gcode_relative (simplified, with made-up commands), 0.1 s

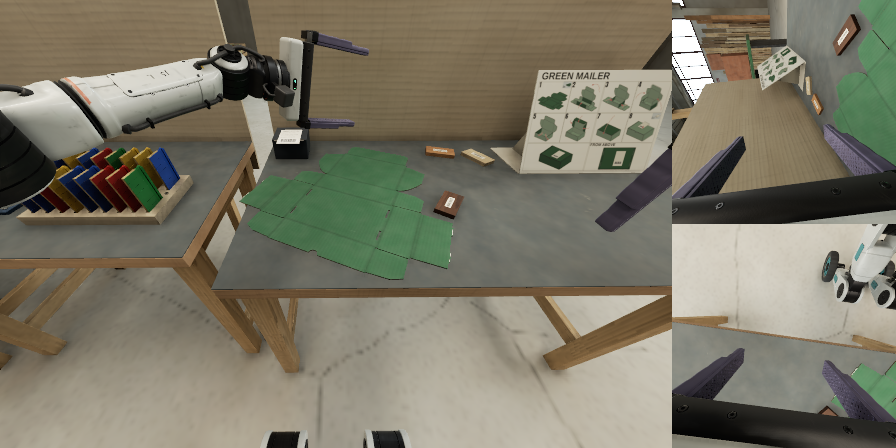R 391 -477 954, 0 0 -100, 0 100 0, 128. L 722 -44 1046, 49 -85 -20, -13 16 -98, 128. Base. Head 0 44. Camera 152 0 1180, 72 0 -70, -1 -100 0

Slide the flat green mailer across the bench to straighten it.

T2 G91 G1 X0.8 Y5.1 Z-12.3 A5.1 B-3.9 C-1.6 S128.0
